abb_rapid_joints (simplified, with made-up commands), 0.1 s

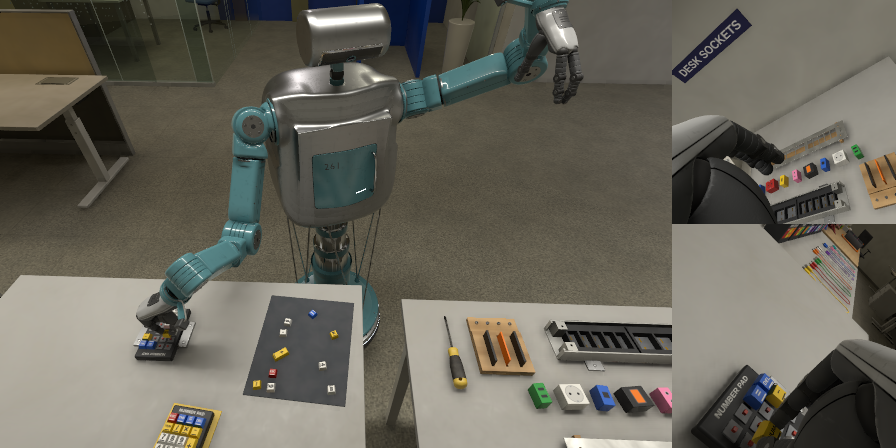R joints 29 15 26 97 -39 -114 63, 380 -552 60, 0 0 -100, -39 -92 0, 3, tips 16 34 123, 16 59 125, 7 45 62. L joints 134 56 -66 94 93 -115 40, 397 320 530, 0 0 -100, -100 0 0, 96, tips 15 12 123, 21 -106 124, 4 -106 125. Torso joints 354. Base. Camera 939 -332 819, -69 26 -68, 35 94 0
T_ROB_R: MoveAbsJ [29.0,15.1,26.4,96.9,-38.5,-113.8,63.2], v10, fine, tool0;
T_ROB_R: g_MoveTo 3.0;
T_ROB_R: Set_thumb [16.3,34.1,123.3];
T_ROB_R: Set_index [15.7,59.1,125.2];
T_ROB_R: Set_middle [6.8,45.0,62.2];
T_ROB_L: MoveAbsJ [134.1,55.5,-66.3,94.5,93.4,-115.1,40.1], v10, fine, tool0;
T_ROB_L: g_MoveTo 96.0;
T_ROB_L: Set_thumb [15.1,12.0,123.1];
T_ROB_L: Set_index [21.2,-105.7,124.2];
T_ROB_L: Set_middle [4.1,-106.2,125.3];
Set_torso [353.5];
Set_base [0.0,0.0,0.0];

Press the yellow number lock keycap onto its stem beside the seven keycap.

T_ROB_R: MoveAbsJ [29.1,15.0,26.3,96.7,-38.6,-113.6,63.4], v10, fine, tool0;
T_ROB_R: g_MoveTo 0.0;
T_ROB_R: Set_thumb [17.4,43.3,120.5];
T_ROB_R: Set_index [17.0,49.4,122.1];
T_ROB_R: Set_middle [6.8,45.1,62.2];
Set_base [0.0,0.1,0.0];
